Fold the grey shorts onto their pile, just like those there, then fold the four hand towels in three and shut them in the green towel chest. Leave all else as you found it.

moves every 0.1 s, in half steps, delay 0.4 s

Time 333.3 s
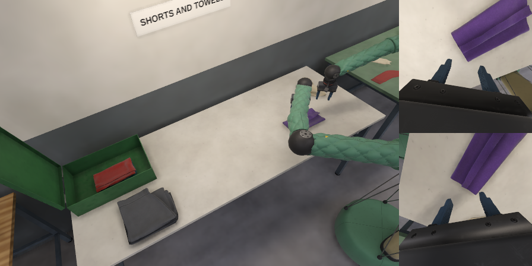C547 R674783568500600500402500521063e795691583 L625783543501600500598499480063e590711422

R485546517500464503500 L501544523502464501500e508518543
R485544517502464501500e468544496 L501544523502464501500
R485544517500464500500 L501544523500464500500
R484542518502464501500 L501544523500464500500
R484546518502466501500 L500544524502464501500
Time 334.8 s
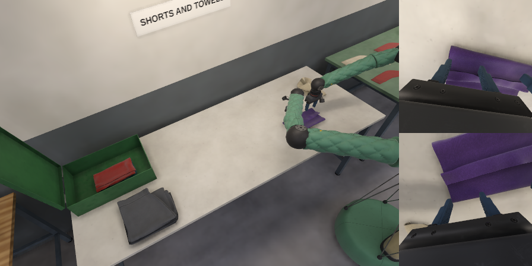C547 R664814578500600500412500453063e784715583 L624814556500600500588500547063e593723438

R505504494 L505502494
R508498489500500500497 L508498489500500500497
R511496481500500500509 L511496481500500500496
R516496475 L514496473500500500509e500500500
R517496470 L517496470
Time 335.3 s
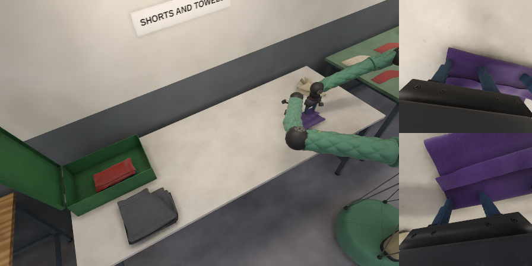C547 R665820577500600500412500453063e783718583 L625820555500600500588500547063e593725438

R518496469 L518496471
R518498469 L520496470
R518496471e494504498 L517496470
R516494472e492498497 L517494470
R516492472e494502498 L518492471
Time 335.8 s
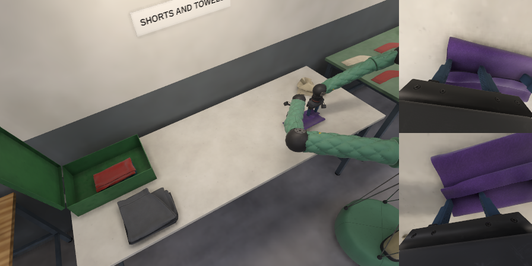C547 R668820571500600500412500453062e785717584 L628820549500600500588500547062e592724434

R518486471 L516486475
R517484473 L516484475
R511486481 L512484479
R508490489 L509488487
R506486495 L504486495
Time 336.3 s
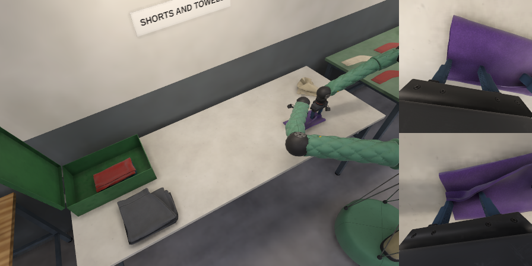C547 R672818563500600500412500453062e787713584 L632819541500600500588500547062e591724428

R506478499 L500478497
R505464506499500502500 L496464499501500498500
R505454511496500505500 L489456505502500497500
R500462527495500511500 L479464519507500490500e500494500
R495482541493500517500 L471480533509500484500
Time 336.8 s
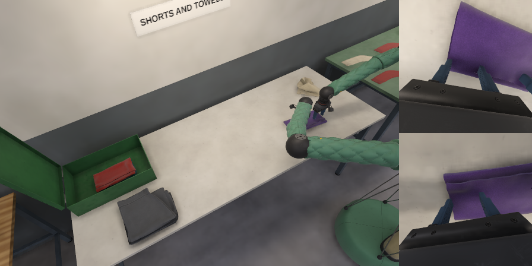C547 R674816560500600500412500453062e788712585 L634815538500600500588500547062e590723426

R495492538492500514500 L474490533508500486500
R497496525496500509500 L485496521504500491500
R499494509498500506500 L493494507
R503496500 L500494500
R502496497500500500500
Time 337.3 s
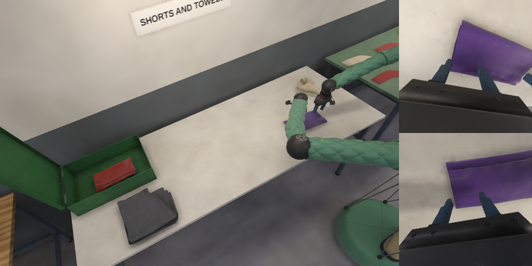C547 R673808567491600496412490453062e796710587 L628808543509599505588490547062e590721422

hold
L503498500
R504504498 L503504500
R506510495 L504510498
R510522490 L505522496
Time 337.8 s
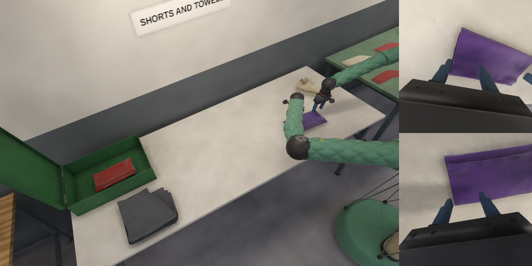C547 R672808569488599494413487453062e799712588 L626808545512599506588487547062e590722422

R512532487502500501500 L505532496
R513540485 L506538495498500499500
R512536487 L508536496
R510526490 L506526499
R507516493502500501500 L504516498
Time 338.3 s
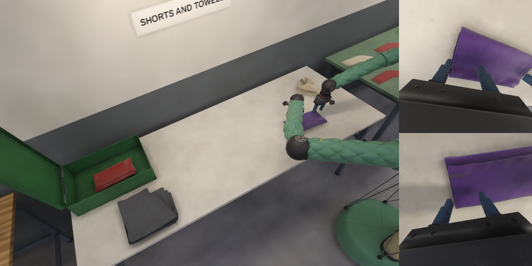C547 R674813568488599494413487453062e799715588 L627813545512599506588487547062e590724423

R505512496 L502512497
R502510497 L502510497
R501512498 L503510500
R503510500500500500493 L503510500500500500490
R501506498499500502500 L503506500500500500490
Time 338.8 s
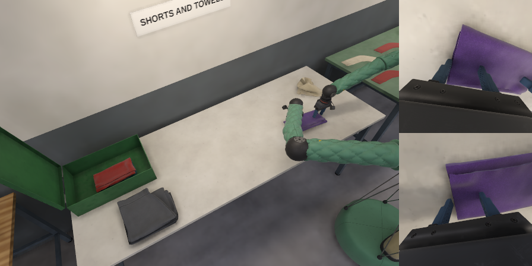C547 R675820566488599495413487453062e799718588 L627820544512599505587487547062e590727424

R500502497499500502490 L504506501501500498490
R498502499499500504490 L506506502501500496495
R497502498498500506490 L509504501502500494490
R497502498496500505494 L510504503503500492500
R498500496496500505490 L509504501503500492490
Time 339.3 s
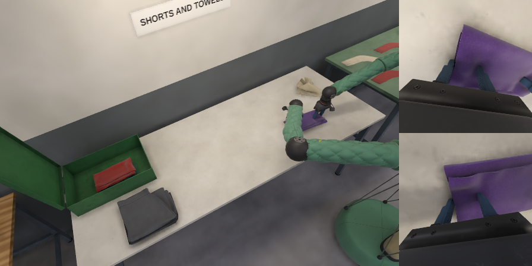C547 R675823565487599495413486453052e798720588 L627822544512599505587487547052e590728425

R498500496498500506500 L509504501502500494490
R498500496498500506493 L507504500502500494493
R498500496498500506500 L510504500502500494500
R498500496499500504492 L507504500504500495492e501506508
R496500495499500504500e490512497 L509504501504500495500
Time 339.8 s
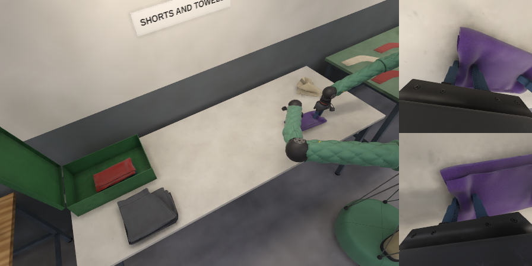C547 R674823565482598492414481454032e800723589 L629822545518598507587481546032e590729424

R498500496496500505492e494510498 L507504500502500494490
R497500498496500505500e496516499 L509504501502500494490e503516512
R500502497498500506493 L507504500501500496493
R498500496499500504493 L506504499501500498493
R500500497499500502495 L504504501501500498494
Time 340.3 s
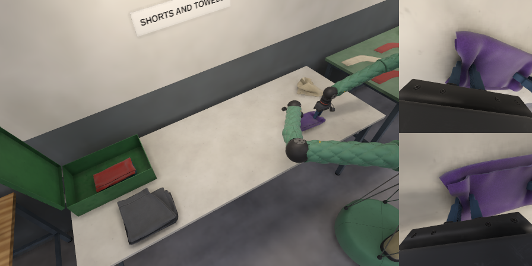C547 R672822564477597491415476454014e801724589 L631822546523597510586476546015e590729424

R501500496499500502495 L504504501501500498494
R502500497500500500495 L503502500500500500494
R504496498 L504498498
R501488498 L504492498
R501476498 L506478499
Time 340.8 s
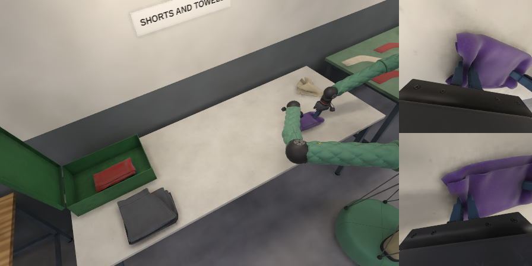C547 R671822563474596489416472454010e802725589 L632822546526596511585471545012e590730423

R502464497 L506466499
R502458497 L506458499
R501456498 L506456499
R501458498 L503458500
R501462498499500502500 L503460500
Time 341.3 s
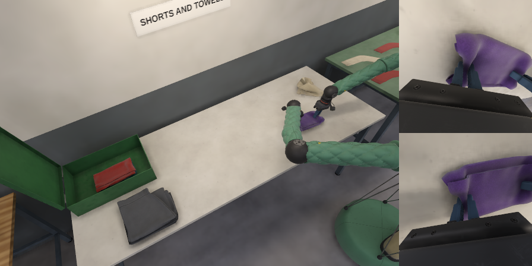C547 R671818563474596489415472454010e803722589 L632818547526596511585472545012e590729422

R501472498 L503470500
R501480498 L503480500
hold
hold
hold
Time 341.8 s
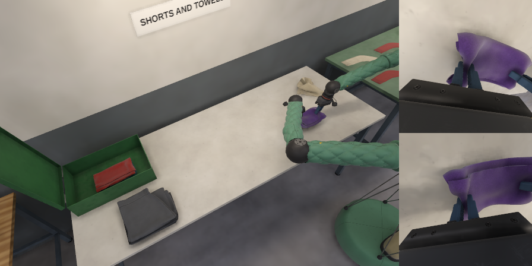C547 R671809563474596489416472454010e804718589 L632809547526596511585472545012e590726421

hold
R503496500
hold
hold
L503496500
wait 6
R501490506 L503488507
R502480514500502500500 L501478516
R502462528500504500500e498488499 L501464533500502500500
R502450538499504502500e496494499 L500452544500504500500e510486554
R501444546499504502500e503486500 L500442552500506500500
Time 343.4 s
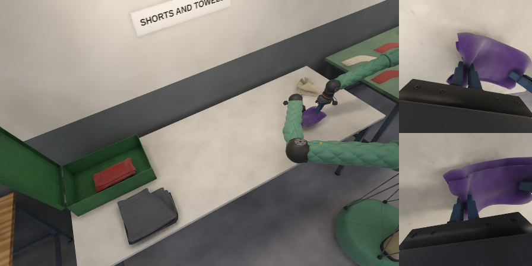C547 R670808563474596489416472454010e805717589 L632808547526596511585472545012e590726421

R503446547500504500500e498486499 L500444552500504500500
R501442546502504501500 L500444552500504500500
R500442544500506500500 L500442552500504500500
R501444546500506500500 L501444550502506501500
R501444546500506500500 L500442552502506501500
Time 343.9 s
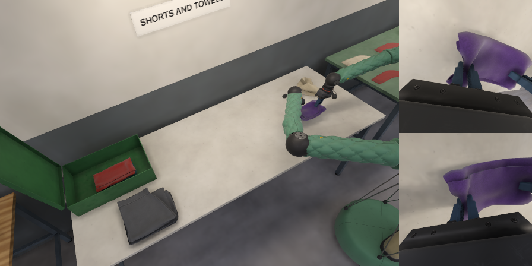C547 R670798571473596489414471457010e807712590 L632798556527596510586472543012e591722429

R500444547 L500442552500504500500
R501444546500504500500 L500442552500504500500
R500442547500506500500 L498444553502506501500
R500444544502506501500e485488497 L499446549502506501500e527484564
R502460531e485494497 L501458536
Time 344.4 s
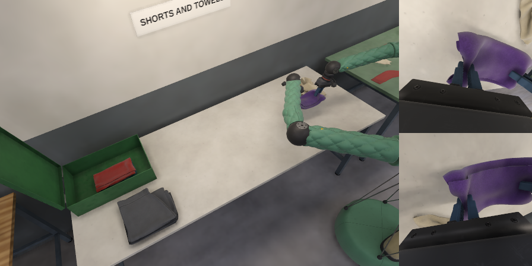C547 R670784584473596491413472460010e810707590 L631784571527596509587472540012e594717441

R504474518500504500500e484504498 L502472521
R503486507e484508498 L501486508
R502492501
L503496500500502500500
hold
